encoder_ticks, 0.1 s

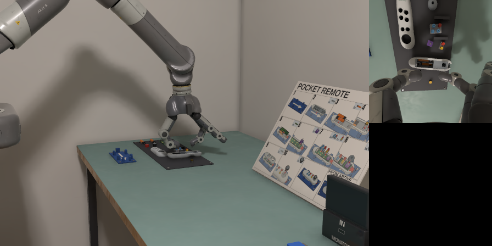R joints -12 44 -10 92 2 48 -14, 679 65 46, 7 6 -100, 99 -8 7, 36, tips 0 -31 158, 30 125 157, 0 28 160, -30 125 157. Torso joints 712. Camera 79 -1279 404, 40 90 -19, 91 -41 -1
1911,2547,1933,3089,2073,2597,1892,36,0,-31,158,30,125,157,0,28,160,-30,125,157,712

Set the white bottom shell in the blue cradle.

1867,2554,1879,3088,2118,2597,2060,36,0,-31,158,30,125,157,0,29,160,-30,125,157,712
